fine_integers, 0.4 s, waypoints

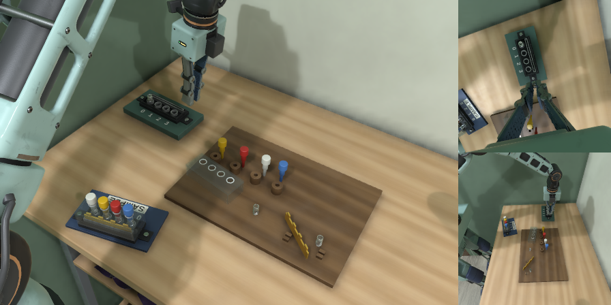R 612 158 100, 1 15 -99, 100 -6 0, 9. Base. Camera -22 -306 676, 63 36 -69, 52 -85 3
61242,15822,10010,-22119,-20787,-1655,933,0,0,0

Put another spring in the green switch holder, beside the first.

60882,23750,9200,-21914,-20601,-2002,0,-1,-15,0
